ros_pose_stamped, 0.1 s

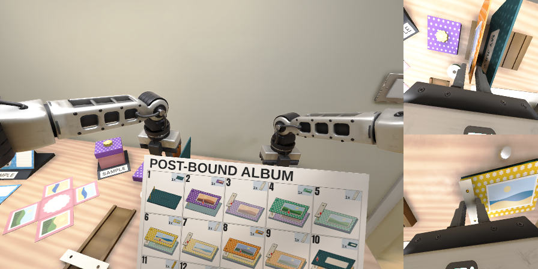R 548 -302 849, 0 0 -100, -11 -99 0, 23. L 575 69 923, 17 -3 -98, -30 -95 -3, 22. Base. Camera 130 -9 1274, 87 -8 -49, -9 -100 0
right_pose: {position: {x: 0.5481, y: -0.3020, z: 0.8486}, orientation: {x: 0.998, y: -0.057, z: -0.001, w: 0.002}}
right_gripper: {position: 0.0229}
left_pose: {position: {x: 0.5748, y: 0.0695, z: 0.9233}, orientation: {x: 0.984, y: -0.154, z: 0.089, w: 0.001}}
left_gripper: {position: 0.0219}
base: {forward: 0.0000, left: 0.0000, turn_left: 0.000}

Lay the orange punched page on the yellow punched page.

right_pose: {position: {x: 0.5481, y: -0.3012, z: 0.8349}, orientation: {x: 0.998, y: -0.057, z: 0.000, w: 0.001}}
right_gripper: {position: 0.0191}
left_pose: {position: {x: 0.5743, y: 0.0695, z: 0.9230}, orientation: {x: 0.984, y: -0.154, z: 0.089, w: 0.000}}
left_gripper: {position: 0.0030}
base: {forward: -0.0001, left: 0.0000, turn_left: 0.000}
